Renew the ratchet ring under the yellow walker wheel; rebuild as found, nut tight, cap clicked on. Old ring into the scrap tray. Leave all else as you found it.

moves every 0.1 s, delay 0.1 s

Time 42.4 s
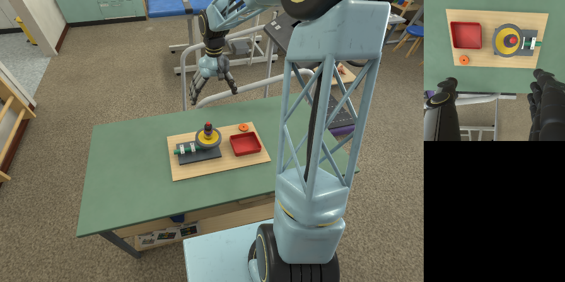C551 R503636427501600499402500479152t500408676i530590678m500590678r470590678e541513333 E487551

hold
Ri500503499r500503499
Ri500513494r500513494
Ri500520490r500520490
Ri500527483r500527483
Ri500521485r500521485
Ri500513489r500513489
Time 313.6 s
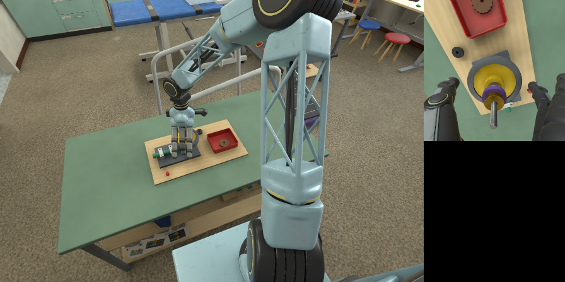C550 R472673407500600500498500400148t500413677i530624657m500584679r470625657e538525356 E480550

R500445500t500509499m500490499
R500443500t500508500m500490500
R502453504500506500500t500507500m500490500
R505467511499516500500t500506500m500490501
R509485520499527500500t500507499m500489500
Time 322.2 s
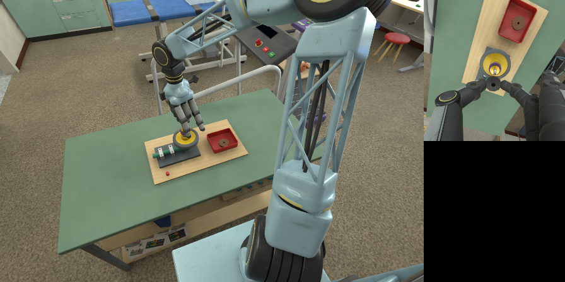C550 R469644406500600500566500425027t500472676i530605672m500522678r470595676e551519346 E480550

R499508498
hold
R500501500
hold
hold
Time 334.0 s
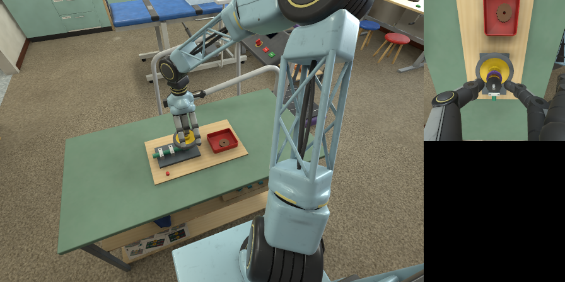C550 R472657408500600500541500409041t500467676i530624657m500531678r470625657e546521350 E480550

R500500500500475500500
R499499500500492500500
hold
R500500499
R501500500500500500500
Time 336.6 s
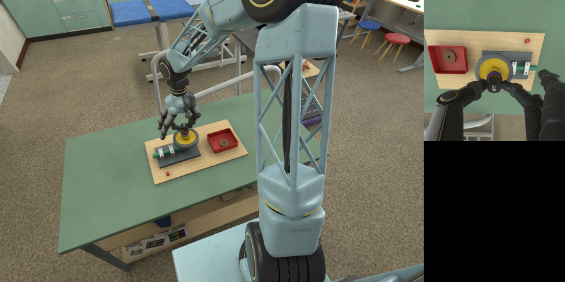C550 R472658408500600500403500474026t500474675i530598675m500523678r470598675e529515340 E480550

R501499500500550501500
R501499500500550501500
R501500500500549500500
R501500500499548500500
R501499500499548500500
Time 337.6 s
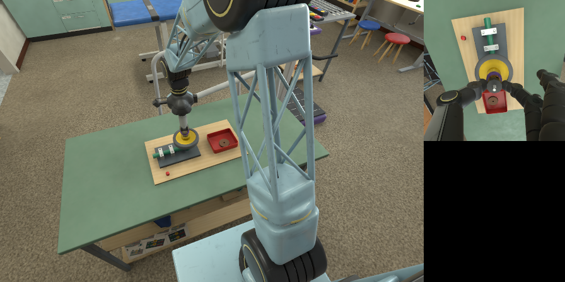C550 R472658408500600500491500600026t500474675i530596676m500524678r470598676e515513332 E480550

R501499500500548500500
R501500500500548500500e491500494
R501500500500548500500
R501499500500549500500
R501500499500548500500
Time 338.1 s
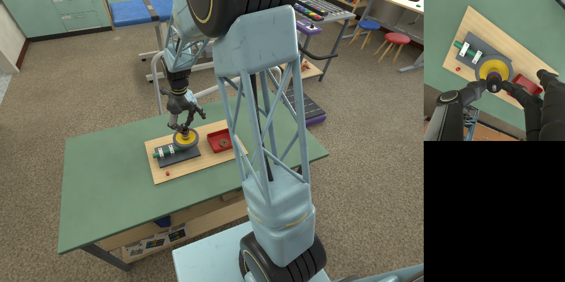C550 R472658408500600500569500572026t500474676i530596676m500523678r470598676e509513329 E480550

R501500499500548500500
R501499499500548500500
R500499499500548500500
R500500499500548500500
R500500499500549500500
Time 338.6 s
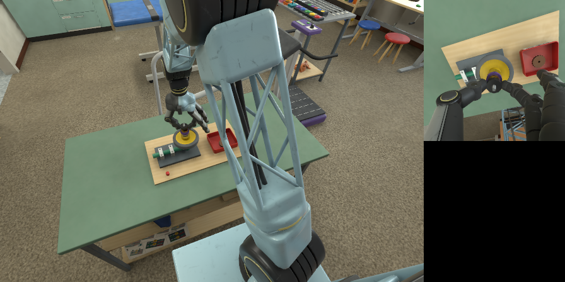C550 R472658408500600500600500496027t500474676i530596676m500523678r470598676e503513326 E480550

R500499500500550500500
R500499500500550500500
R500499500500550500500
R500499500500550500500
R500499500500538500500
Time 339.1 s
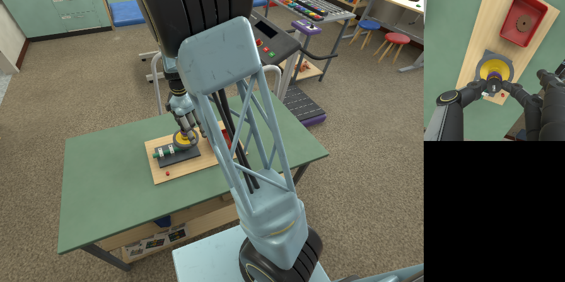C550 R472658408500600500560500420027t500474676i530596676m500523678r470598676e495514322 E480550

R500499500500519500500
hold
hold
hold
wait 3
Rt500506498m500490497r500500499
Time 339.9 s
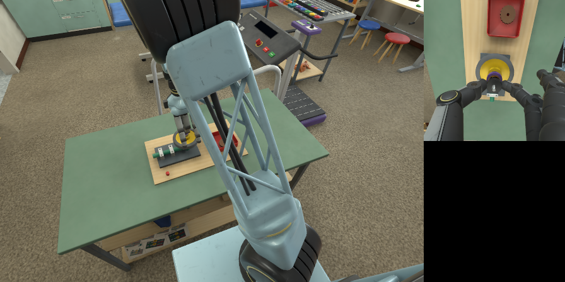C550 R472658408500600500538500407027t500474676i530596676m500523678r470598676e491515320 E480550

R500498500500499500500t500502499m500497499r500500499
R500498500500496500500t500499500m500501500r500501500
R500499500500491500500r500501500
R500499500500476500500t500499500
R500500500500461500500t500499500m500500499
R500500500500452500500t500496500m500503500
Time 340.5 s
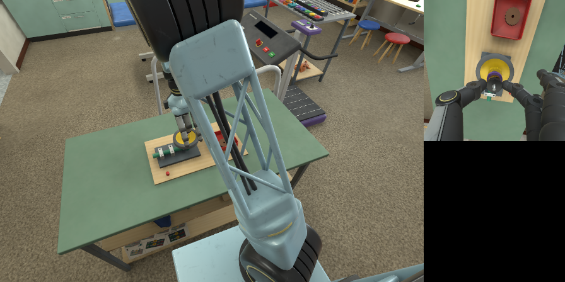C550 R472657408500600500552500415030t500472676i530596676m500526678r470598675e493515321 E480550

R501500500500450500500t500494500i500511494m500505500r500510494
R500499500500450500500i500519489m500505500r500516490
R500500500500451500500t500498500i500520488m500503500r500516490
R500500500500452500500i500516489r500516489
R500500500500452500500i500511492r500512491
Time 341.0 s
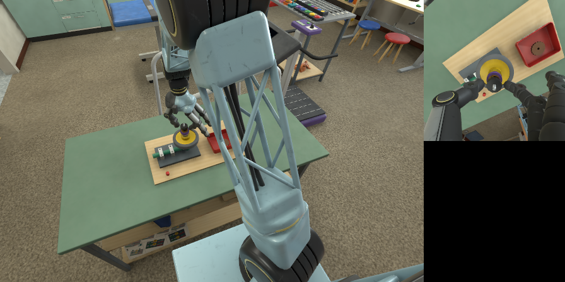C550 R472657408500600500599500484042t500466676i530613666m500531678r470612667e500513325 E480550

R501500500500452500500i500507494
R500500500500452500500r500504497
R500500500500452500500
R500499500500452500500i500501499
R500499500500452500500r500501499
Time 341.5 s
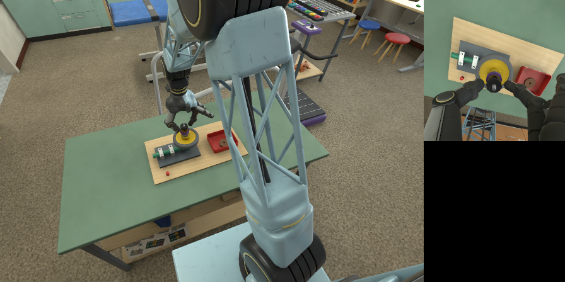C550 R472657408500600500577500564042t500466676i530624658m500531678r470623658e507513328 E480550

R500500500500452500500
R500500500500452500500
R501500500500452500500
R501500500500452500500
R500500500500452500500
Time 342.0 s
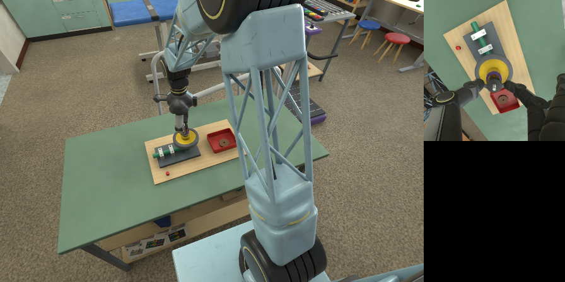C550 R472657408500600500502500600042t500466676i530624657m500531678r470624657e513513331 E480550

R500500500500452500500
R500500500500452500500
R501500500500452500500
R500500500500452500500
R500500500500452500500
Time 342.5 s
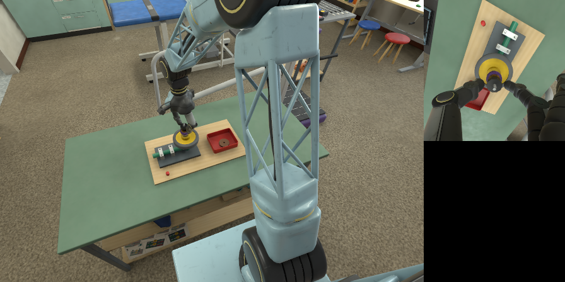C550 R472657408500600500426500567042t500466676i530624657m500531678r470624657e520513335 E480550

R500500500500451500500
R501500500500451500500
R501500500500450500500
R500500500500450500500
R500500500500450500500
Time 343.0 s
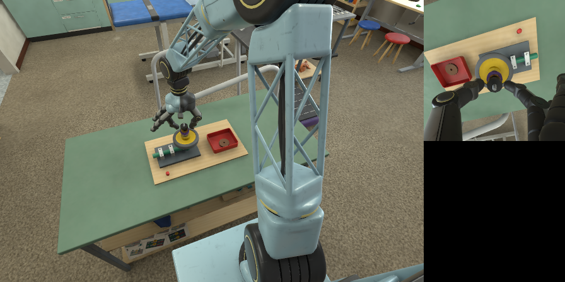C550 R472657408500600500401500486042t500466676i530624657m500531678r470624657e527514338 E480550

R500500500501450500500
R500500500501450500500
R500500500500450500500
R500500500500451500500
R500500500500451500500
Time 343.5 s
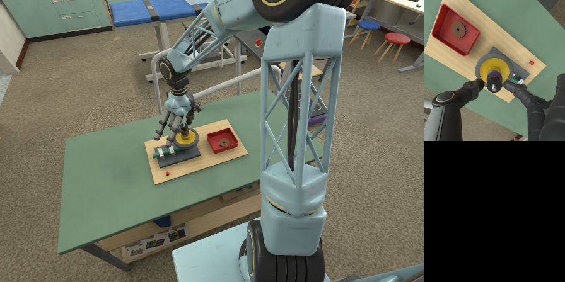C550 R472657408500600500449500414042t500466676i530624657m500531678r470624657e535516343 E480550

R500500499500450500500
R500500500500450500500
R501500500500449500500
R500500500500449500500
R500500500501458500500
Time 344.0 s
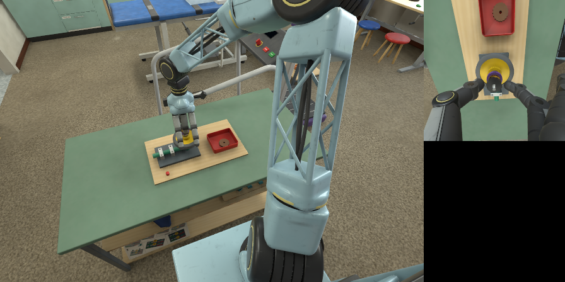C550 R472657408500600500534500406042t500466676i530624657m500531678r470624657e544520349 E480550

R500500500501477500500
R500500499500493500500
hold
hold
hold
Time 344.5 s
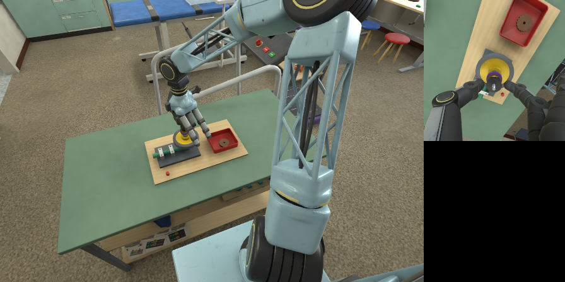C550 R472657408500600500567500426041t500466676i530624657m500531678r470624657e549523352 E480550

hold
hold
R500501500
hold
hold
hold
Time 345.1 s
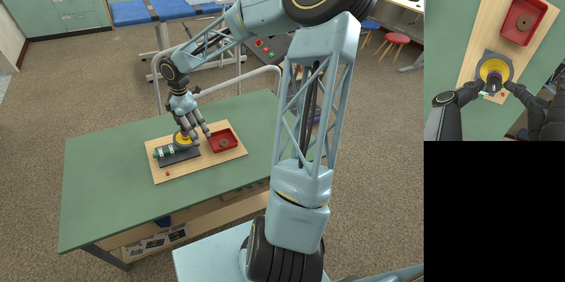C550 R472658408500600500567500426041t500466676i530624657m500531678r470624657e549523352 E480550

Rt500501500m500499500
Rt500505500m500495500
R500499500500501500500
R500499500500502500500t500505500m500495500
R500500500500505500500t500505500m500495500
R500500500500510500500t500501500m500495500
R500500500500523500500t500502499m500497499
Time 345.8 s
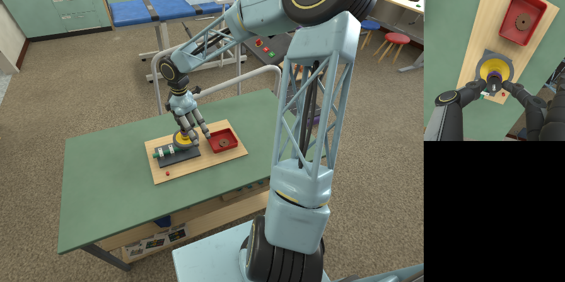C550 R472658408500600500564500424031t500471676i530624657m500526678r470624657e548522352 E480550

R500500500500536500500t500505498i500496503m500492497r500496503
R500500500500545500500t500509497i500493506m500487495r500493506
R500500500500549500500t500509497i500492506m500487495r500492506
R500499500500550500500t500509498i500492506m500486496r500492506
R500499500500550500500i500492506r500492506
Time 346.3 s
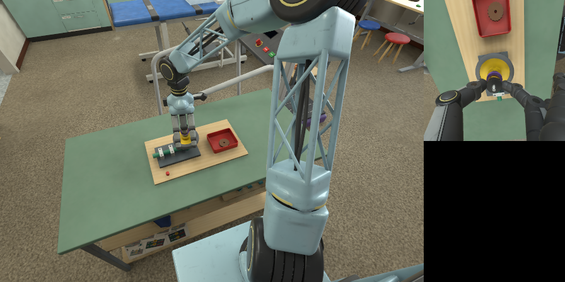C550 R472658408500600500508500400027t500473675i530618662m500523677r470618662e541519347 E480550

R500499500500550500500i500492505m500487496r500492505
R500499500500550500500i500492505r500492505
R500500500500550500500i500492505r500492505
R500500500500550500500i500492505r500492505
R500500500500550501500i500492504r500492505
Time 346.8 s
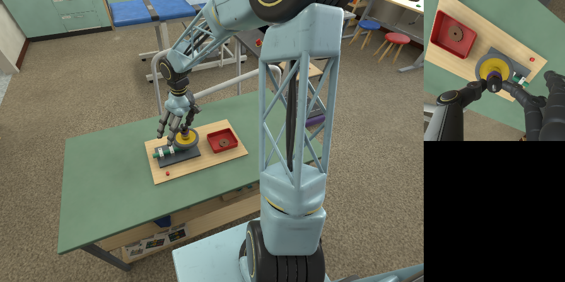C550 R472658408500600500427500431026t500474676i530606670m500523678r470606670e531515341 E480550

R501500500499551501500i500491504r500493504
R501499500499551500500
R500500500499550500500
R500500500500549500500
R500500500500549500500
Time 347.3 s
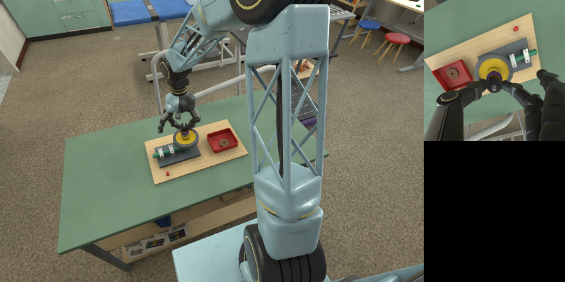C550 R472658408500600500401500514026t500474676i530595675m500524678r470597676e524514337 E480550

R500500500500549500500
R500499500500548500500
R500499500500548500500
R500500500500548500500
R501500500500548500500
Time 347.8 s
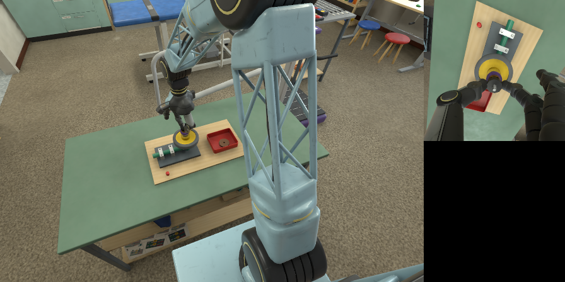C550 R472658408500600500446500584026t500474676i530595676m500524678r470597676e517513333 E480550

R501500500500548500500
R500500500500549500500
R500499500500549500500
R500500500500548500500
R500500500500548500500
